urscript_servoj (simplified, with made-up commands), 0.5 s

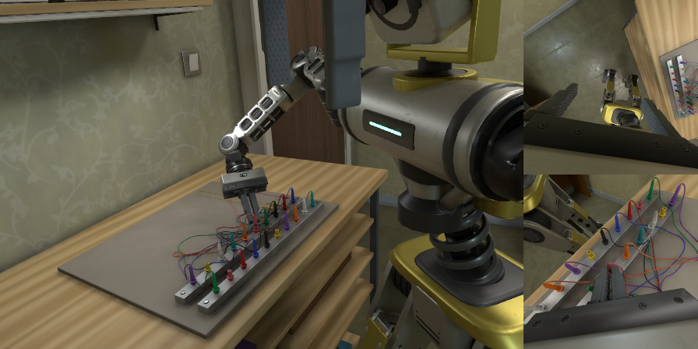R joints 65 106 -104 102 143 -68 -123, 214 -397 867, 1 75 -66, 100 -1 1, 6. L joints 160 40 -113 101 145 -106 58, 294 174 1269, 0 0 -100, 0 -100 0, 110. Torso joints 408. Base. Camera 411 460 1312, -24 -90 -36, -95 29 -10
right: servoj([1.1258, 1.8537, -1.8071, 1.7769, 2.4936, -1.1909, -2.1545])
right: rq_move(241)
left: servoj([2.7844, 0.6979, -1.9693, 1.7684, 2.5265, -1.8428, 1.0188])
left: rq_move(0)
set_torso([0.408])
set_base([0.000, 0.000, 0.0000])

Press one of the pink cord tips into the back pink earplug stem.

right: servoj([1.1201, 1.8409, -1.8195, 1.7714, 2.4907, -1.1723, -2.1614])
right: rq_move(255)
left: servoj([2.7834, 0.6944, -1.9689, 1.7639, 2.5271, -1.8441, 1.0181])
set_base([0.000, 0.000, 0.0001])
